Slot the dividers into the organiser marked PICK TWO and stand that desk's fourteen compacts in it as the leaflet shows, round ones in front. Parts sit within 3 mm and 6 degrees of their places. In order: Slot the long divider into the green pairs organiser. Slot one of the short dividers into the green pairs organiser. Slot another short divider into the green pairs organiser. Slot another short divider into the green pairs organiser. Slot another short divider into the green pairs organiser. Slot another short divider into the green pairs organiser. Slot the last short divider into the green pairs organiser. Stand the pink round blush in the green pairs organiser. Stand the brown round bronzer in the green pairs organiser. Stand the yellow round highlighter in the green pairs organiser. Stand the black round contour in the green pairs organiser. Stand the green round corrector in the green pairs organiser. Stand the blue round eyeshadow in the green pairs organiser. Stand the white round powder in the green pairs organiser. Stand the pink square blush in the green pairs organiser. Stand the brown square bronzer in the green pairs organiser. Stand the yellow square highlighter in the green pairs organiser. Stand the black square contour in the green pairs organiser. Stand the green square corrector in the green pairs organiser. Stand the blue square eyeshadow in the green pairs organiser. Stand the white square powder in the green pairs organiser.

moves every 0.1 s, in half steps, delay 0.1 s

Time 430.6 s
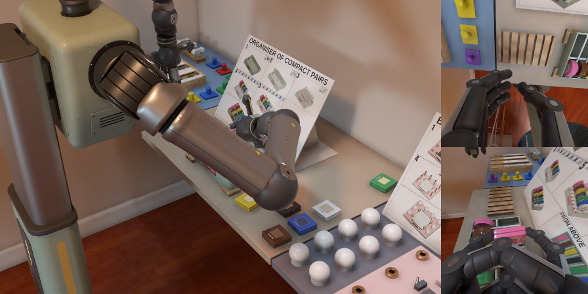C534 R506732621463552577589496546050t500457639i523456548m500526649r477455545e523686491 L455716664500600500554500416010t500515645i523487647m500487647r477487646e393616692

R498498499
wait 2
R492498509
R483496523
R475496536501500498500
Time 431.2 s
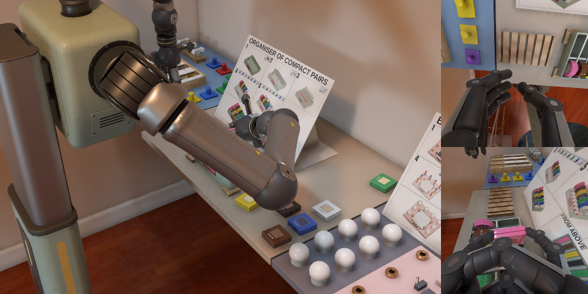C534 R505732623463552577589496546050t500457639i523456548m500526649r477455545e523686492 L455716664500600500554500416010t500515645i523487647m500487647r477487646e393616692

R471496543
R470496540
R477494530
R486498519501500498500
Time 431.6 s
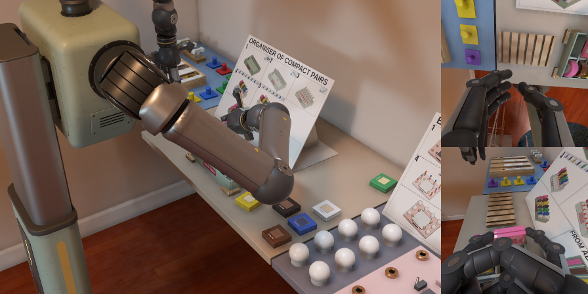C534 R499731632463552577589495546050t500457639i523456548m500526649r477455545e522689500 L455716664500600500554500416010t500515645i523487647m500487647r477487646e393616692

R490502513
R494504506
R496504502
R497506501
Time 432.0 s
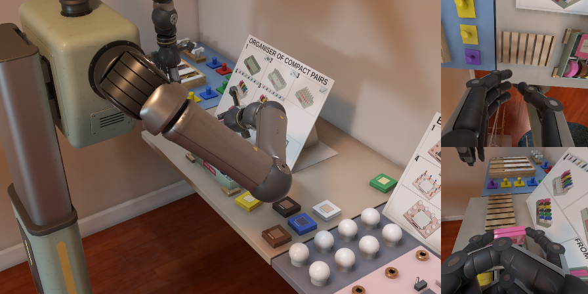C534 R498732635463552577589494546050t500457639i523456548m500526649r477455545e521690504 L455716664500600500554500416010t500515645i523487647m500487647r477487646e393616692

R497510498
R498512496
R499510497
R501506498
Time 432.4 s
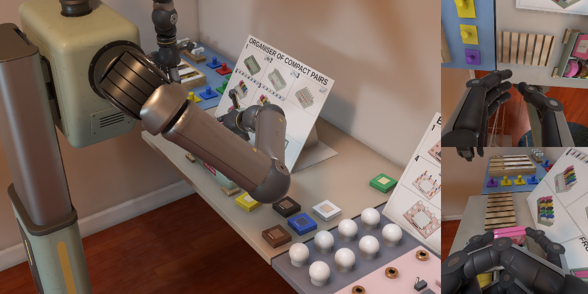C534 R497734635463552577588494546050t500457639i523456548m500526649r477455545e521691504 L455716664500600500554500416010t500515645i523487647m500487647r477487646e393616692

R498504499
R498502499
hold
hold
